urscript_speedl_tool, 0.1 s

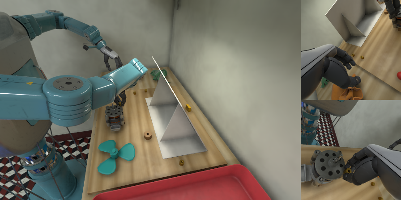R -144 433 560, 1 100 -1, -79 1 61, 10, tips 15 33 124, 24 57 126, 6 57 125. L -224 380 828, 0 100 0, -98 0 20, 32, tips 15 -23 124, 24 -71 125, 6 -70 125. Base. Camera 547, 0 60 80, 100 -1 0

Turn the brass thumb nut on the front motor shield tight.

speedl(in_tool([0.001, -0.004, -0.003, 0.04, 0.02, 1.94]), a=5) # right
rq_move(255) # right
set_thumb([0.000, 0.000, 0.000]) # right
set_index([0.000, 0.000, 0.000]) # right
set_middle([0.000, 0.000, 0.000]) # right
speedl(in_tool([0.000, 0.000, 0.000, 0.00, 0.00, 0.00]), a=5) # left
rq_move(169) # left
set_thumb([0.000, 0.000, 0.000]) # left
set_index([0.000, 0.000, 0.000]) # left
set_middle([0.000, 0.000, 0.000]) # left
set_base([0.000, 0.000, 0.00])
